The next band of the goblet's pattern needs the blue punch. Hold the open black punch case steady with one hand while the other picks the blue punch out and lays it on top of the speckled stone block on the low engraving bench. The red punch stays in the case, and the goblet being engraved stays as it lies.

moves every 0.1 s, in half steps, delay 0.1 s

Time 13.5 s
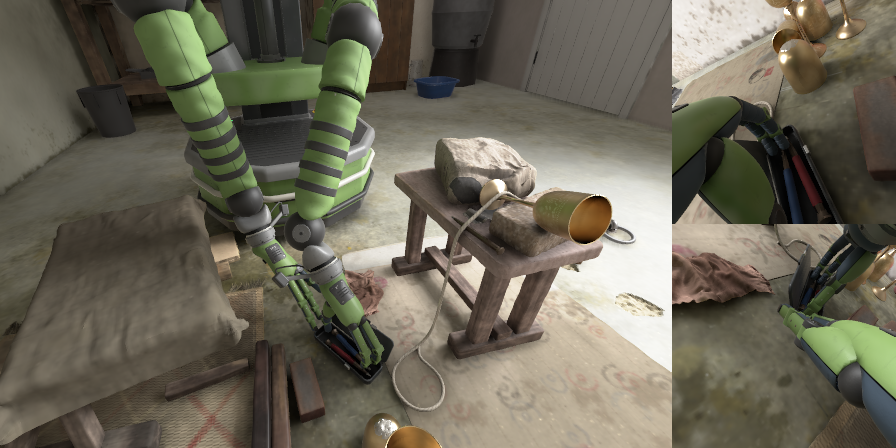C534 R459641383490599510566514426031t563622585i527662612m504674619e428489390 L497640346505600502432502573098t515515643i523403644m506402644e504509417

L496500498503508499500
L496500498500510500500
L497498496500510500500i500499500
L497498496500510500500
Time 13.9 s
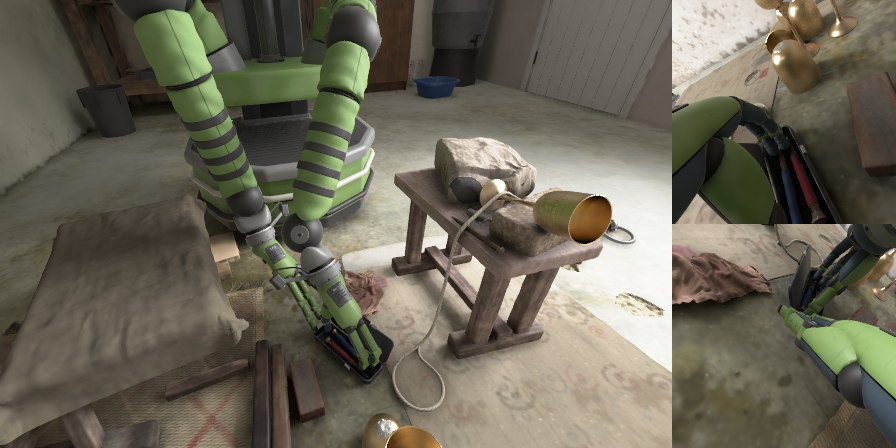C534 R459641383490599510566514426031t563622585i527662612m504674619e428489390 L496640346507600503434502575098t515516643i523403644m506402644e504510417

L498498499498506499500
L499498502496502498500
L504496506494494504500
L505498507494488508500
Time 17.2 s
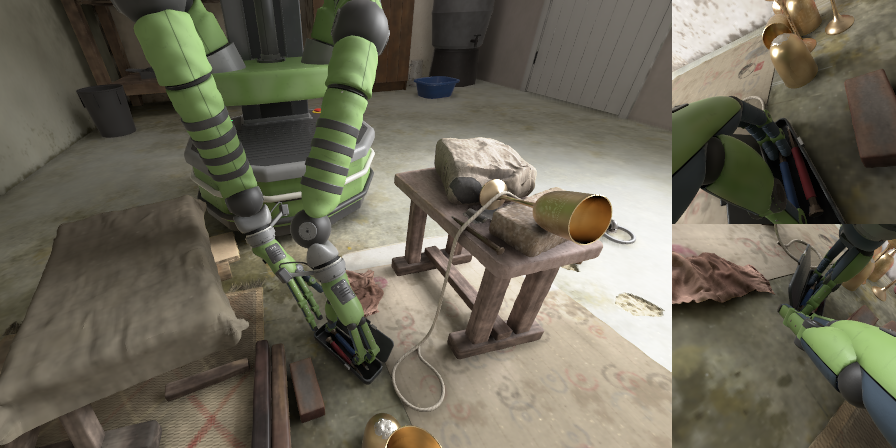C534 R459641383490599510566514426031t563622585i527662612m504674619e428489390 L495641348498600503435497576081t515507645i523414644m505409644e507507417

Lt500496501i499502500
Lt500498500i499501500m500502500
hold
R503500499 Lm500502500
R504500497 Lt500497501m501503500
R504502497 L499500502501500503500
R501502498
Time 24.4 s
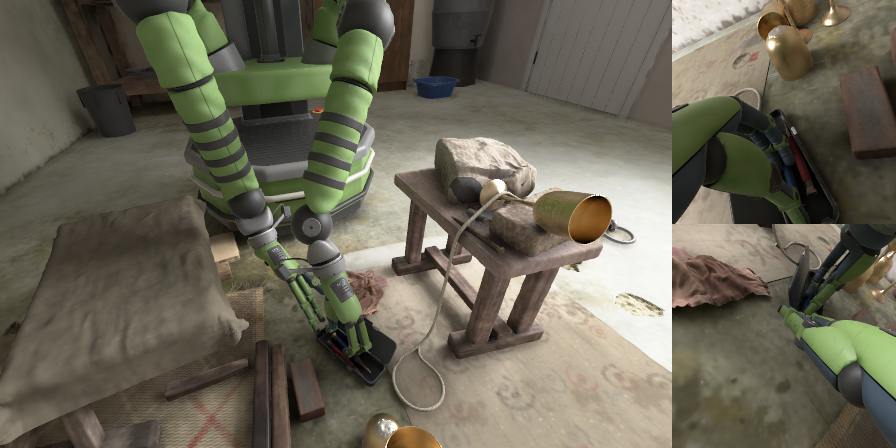C534 R461641382491599509566513426031t563622585i527662612m504674619e429490390 L493639350491599509434487574047t515489646i524427644m506427644e509505416

L499492497507496508500t500502500
L500500500i499502500
L500502500
L504502497t500501500
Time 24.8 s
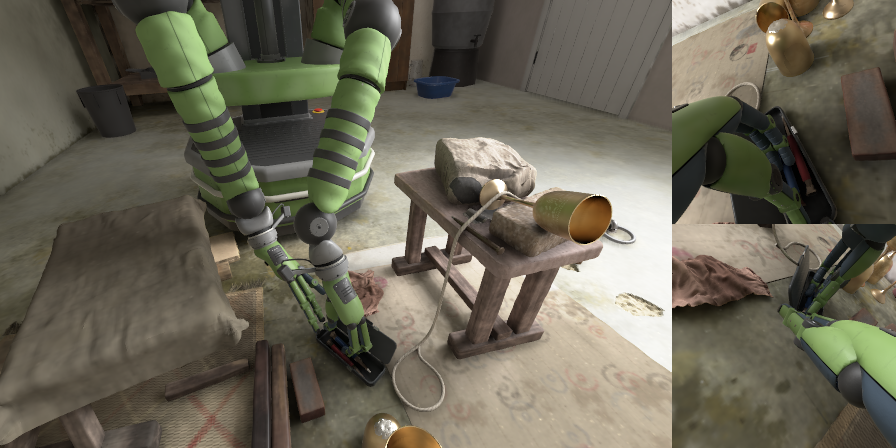C534 R461641382491599509566513426031t563622585i527662612m504674619e429490390 L492638350487598513433481572049t515490646i523427644m506426644e513505416

L504502495497500496500i499502500
L504502497493500492500m500501500
Rm501498502 L502508501490500488500
L499512502488500488500
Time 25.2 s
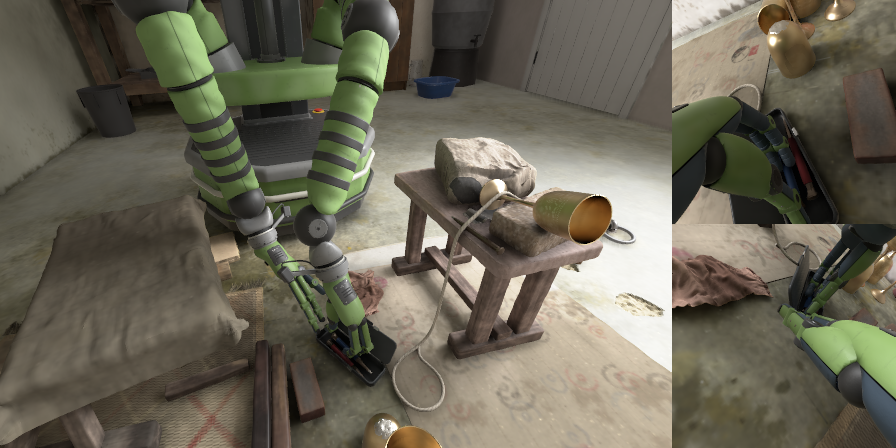C534 R461641382491599509566513426031t563622585i527662612m504674619e429490390 L493639349489599511432484572048t515491646i523428644m506427644e512506417

L499514502491500491500
Li499499500
L498508504498500499500i499498500m501497501
Rm500498502 Li499497500
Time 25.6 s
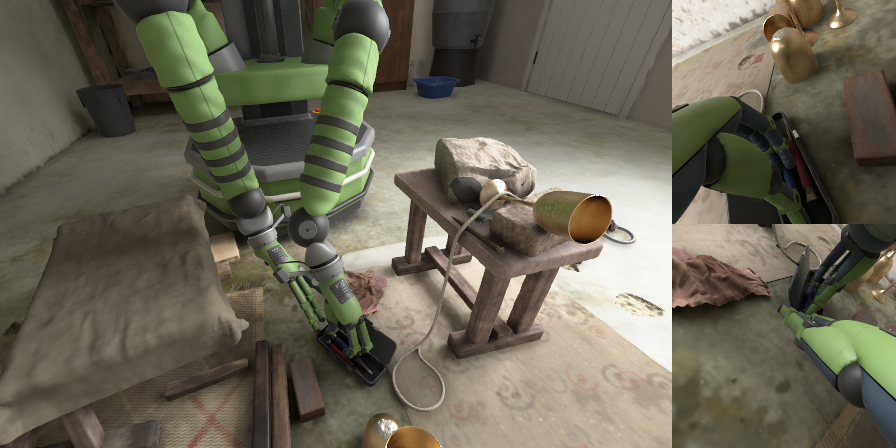C534 R461641382491599509566513426031t563622585i527662612m504674619e429490390 L493640349494600506432492572046t515491646i523431643m505430643e507507417

L500506504i500496501m501496502
Lm502496502
L500502504500500500500i500495501m502495502
L500496504498500499500t500499500i500498501m501497502
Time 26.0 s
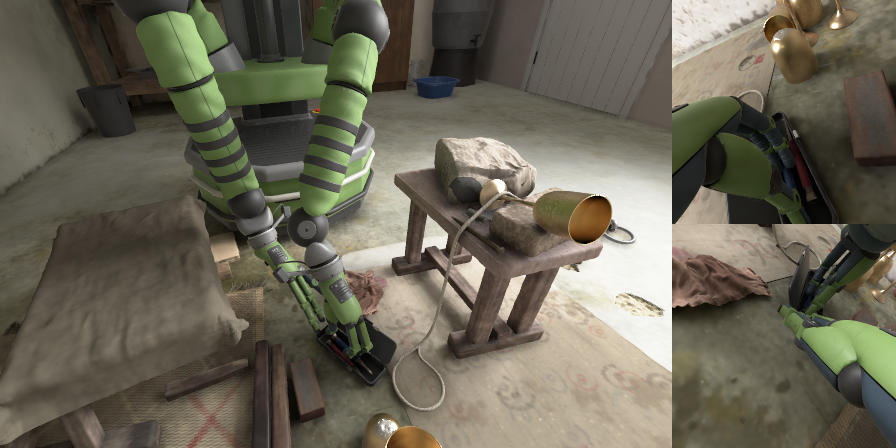C534 R461641382491599509566513426031t563622585i527662612m504674618e429490390 L493640349495600505431492572047t515491646i523430643m506429643e507507417

L498494504496500498500t500498500i499500500m500499501
L499494502498500499500t500495501i499504500m500502500
Rm500498503 Lt500491501i499507498m500504498
L500496500t500501500i500501500m500501500
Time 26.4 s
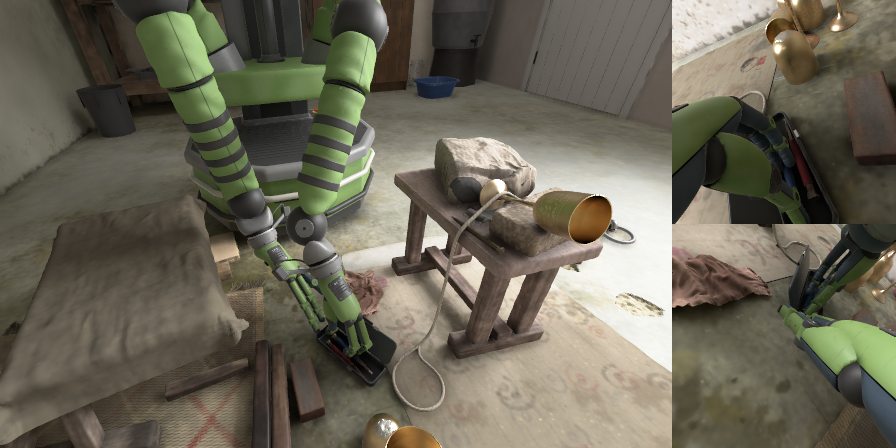C534 R461641382491599509566513426031t563622585i527662612m504674618e429490390 L493640349496600504431494573044t515488647i523430644m506428644e506506416

Lt500502499m500501500
hold
L500500500i500498500
L500504500502500501500
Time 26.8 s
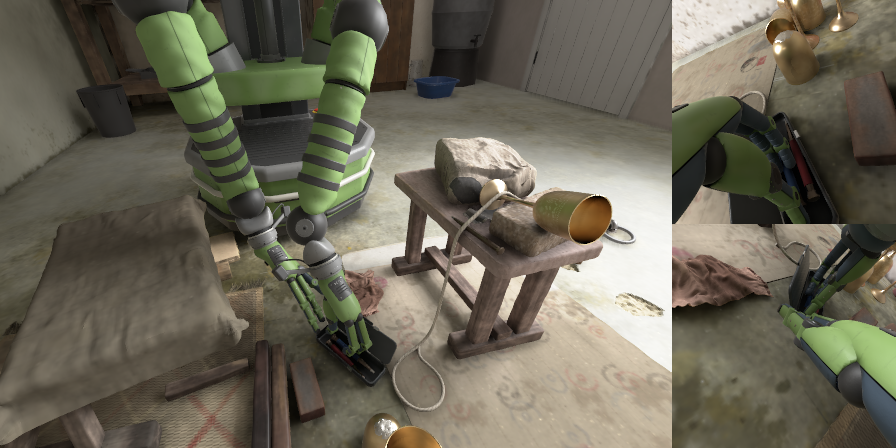C534 R461641382491599509566513426031t563622585i527662612m504674619e429490390 L493640349496600504431494573044t515488646i523430644m506429644e507505416

L500508500504500502500i500499500
Rm500498501 L500508500503500504500m501501500
Rm500499501 L503506499509500509500
L503504499517500515500t500501500
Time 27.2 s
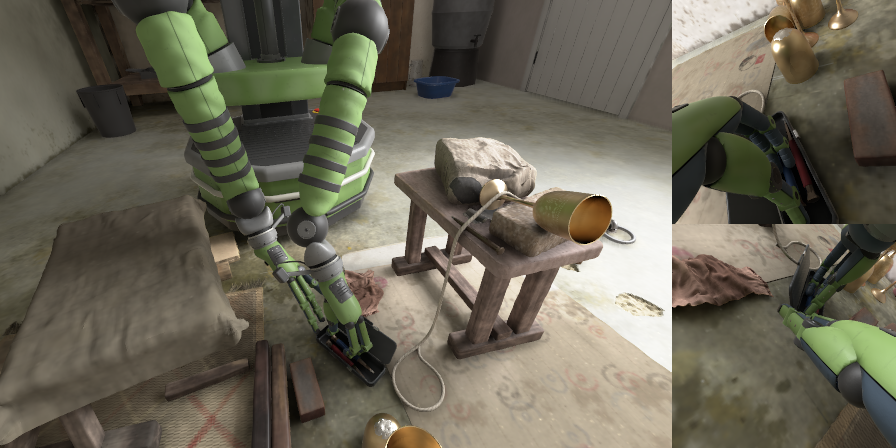C534 R461641382491599510566513426030t563622585i527662612m504672620e429490390 L493640349495600505431492572043t515488646i523430643m506431643e507506417

L506502496523500522500m501499501
L506500496525500526500i499499501
Rm500500499 L505498498521500521500i499498501m501498502
L502496501m501497502
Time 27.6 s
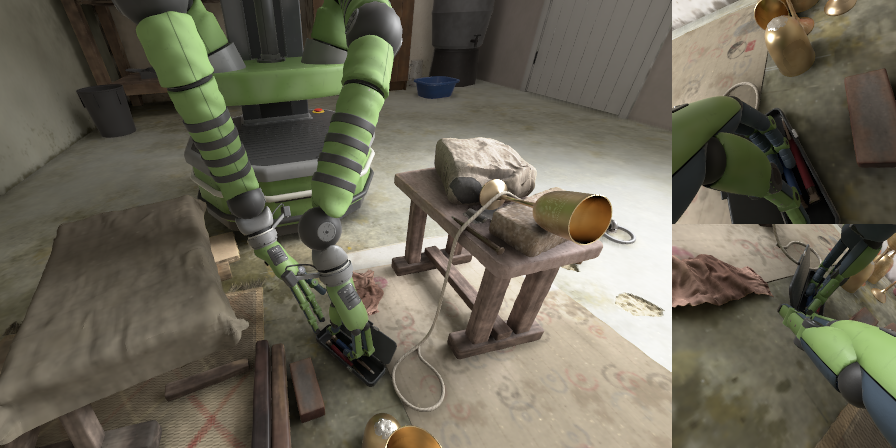C534 R461641382491599510566513426030t563622585i527662612m504673620e429490390 L494639348484597517433476570043t515489646i523431643m506432643e514509417

L500492504
Rm500499501 L497488505i499498501m501497501
Rm500499502 L498484504m501497501
L500480500
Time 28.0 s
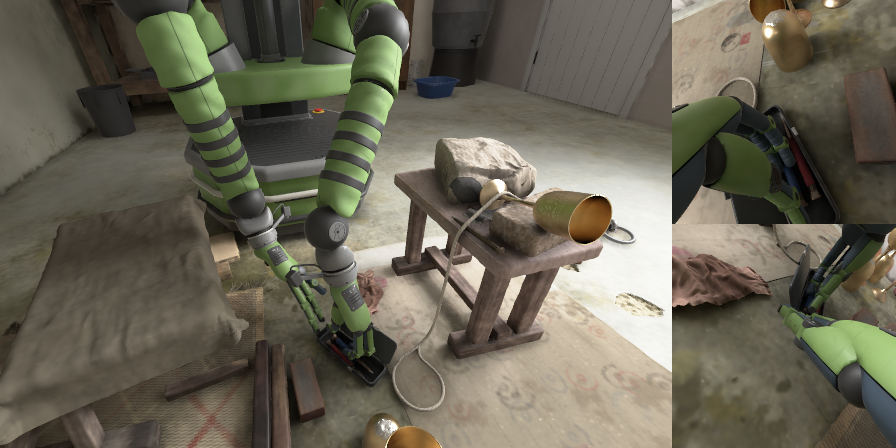C534 R461641382491599510566513426031t563622585i527662612m504673619e429490390 L493638349480596521434471569046t515489646i523428644m506429644e517509418

L500482500i499501500
Rm500501500 L500488500m501500500
Li499502500
R500500500 Li499503499
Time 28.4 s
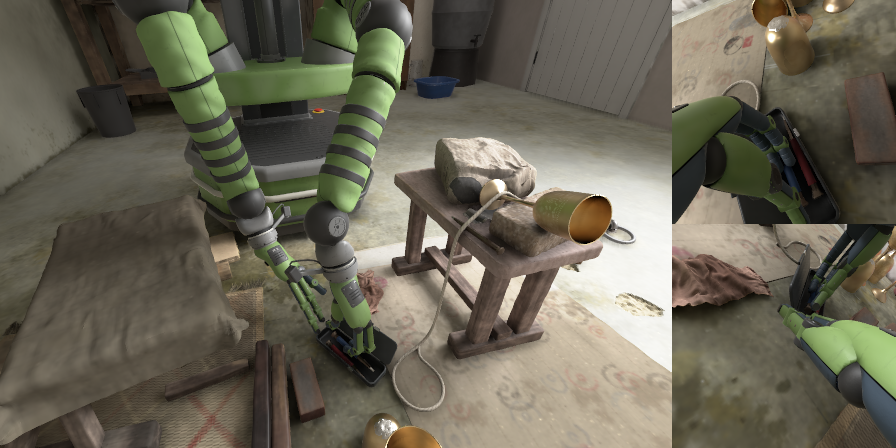C534 R461641382491599510566513426031t563622585i527662612m504673620e429490390 L493636349480596521434471569046t515489646i523427645m506428645e518507417

Rm500502498 Lm500501499
Rm500502497 Li499503499
Li499503499
hold
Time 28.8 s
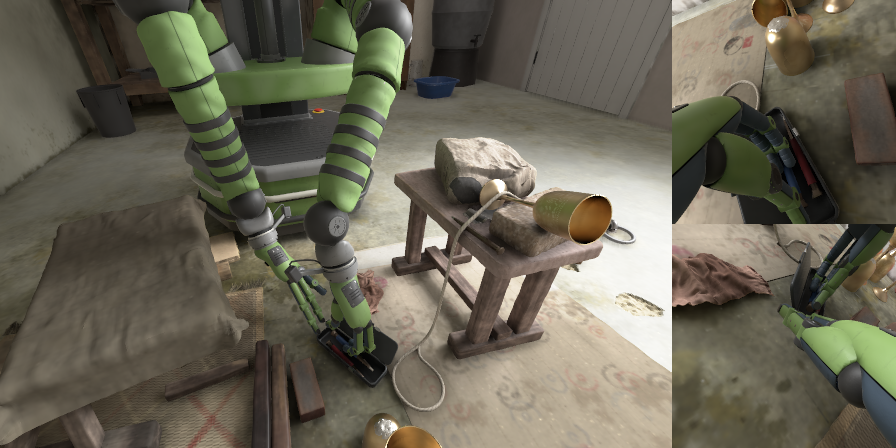C534 R461641382490599510566514426031t563622585i527662612m504674619e429490390 L493635349480596521434471569045t515489646i523429644m506430644e518507417

Rm500501499
Li499502499
R499494502m500501498
R499486502m500503496
